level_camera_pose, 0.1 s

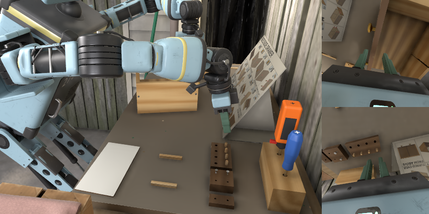R 196 431 701, 25 97 -5, 18 1 98, 20. L 117 363 1121, 0 100 0, -100 0 -9, 42. Base. Camera 551, 0 46 89, 100 0 0
R549608425525597495518501598020 L529591530500600500400500491042 B500500500

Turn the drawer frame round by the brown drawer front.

R550617427525597495518501598020
